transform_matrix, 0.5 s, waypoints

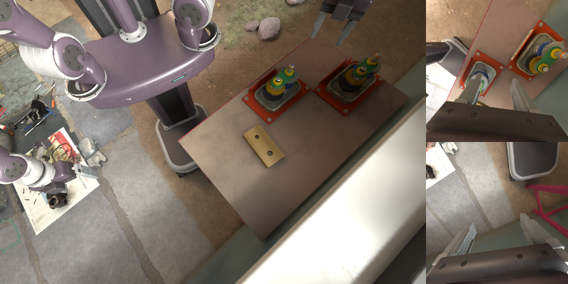R 284 -362 861, 0 0 -100, 0 100 0, 94. L 267 495 1023, 0 0 -100, 81 59 0, 60. Base. Camera 567 42 1453, -34 7 -94, 42 91 -8
right matrix: -1.000 0.000 -0.002 0.284 0.000 1.000 0.001 -0.362 0.002 0.001 -1.000 0.861; gripper: 0.094
left matrix: -0.588 0.809 0.002 0.267 0.809 0.588 0.002 0.495 0.001 0.003 -1.000 1.023; gripper: 0.060
base: 0.000 0.000 0.000

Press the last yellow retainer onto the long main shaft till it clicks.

done
